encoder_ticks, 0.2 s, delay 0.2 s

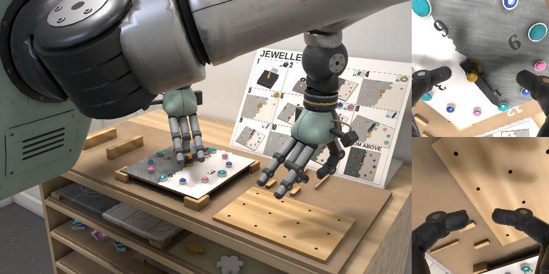R joints 120 52 -129 112 -69 11 -8, 490 -310 92, 0 1 -100, -90 43 0, 23, tips 0 -21 129, 23 98 134, 0 19 131, -23 103 129. L joints 107 12 -111 101 -70 13 50, 489 19 83, 0 0 -100, 61 79 0, 70, tips 0 49 139, 23 -102 129, 0 -39 140, -23 -103 129. Torso joints 706. Base. Camera -210 -577 465, 75 56 -36, 59 -80 -1
3416,2636,580,3323,1259,2179,1956,23,0,-21,129,23,98,134,0,19,131,-23,103,129,3267,2188,782,3197,1257,2192,2618,70,0,49,139,23,-102,129,0,-39,140,-23,-103,129,706,0,0,2048

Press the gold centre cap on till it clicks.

3416,2637,580,3323,1259,2178,1956,23,0,-22,130,23,102,130,0,20,131,-23,102,129,3354,2352,740,3297,1255,2230,2258,69,0,44,143,23,-102,129,0,-43,145,-23,-102,129,706,0,0,2048
